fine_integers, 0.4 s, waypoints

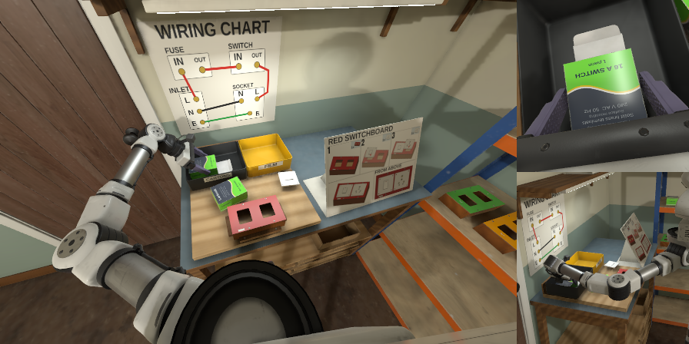R 798 155 79, 12 -61 -78, -98 -17 -2, 92. Base. Camera 249 -9 601, 67 -8 -74, -12 -99 0
79766,15494,7866,20111,-16997,7181,9201,0,0,0

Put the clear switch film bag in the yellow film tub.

79773,15492,8666,20116,-16994,7179,10150,10,5,0
